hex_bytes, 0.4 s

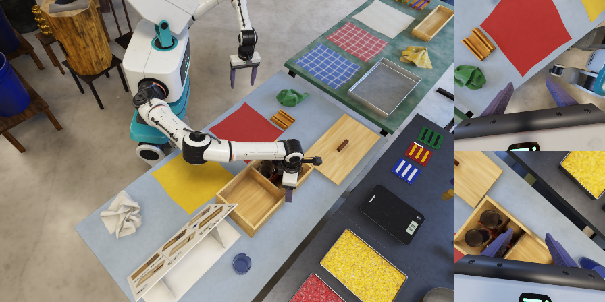R 282 1043 506, 18 98 -3, -22 1 -98, 89. L 113 1047 1066, 0 100 -1, -97 0 -25, 88. Base. Camera 1211, 3 84 54, 100 -4 0

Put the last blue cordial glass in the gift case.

75BBD17DE7827DAAA14EE8008008008008008004F2800800800
